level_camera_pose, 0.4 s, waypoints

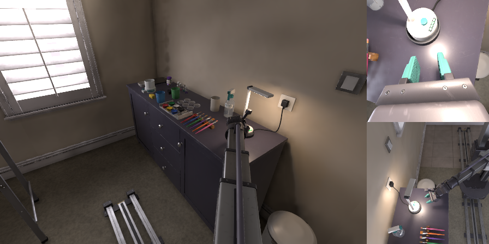R 318 560 822, 42 69 59, 82 0 -58, 41. Camera 639, 0 51 86, 100 0 0
R580640455542569559582500442041

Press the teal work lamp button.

R578640453542569559582500442094
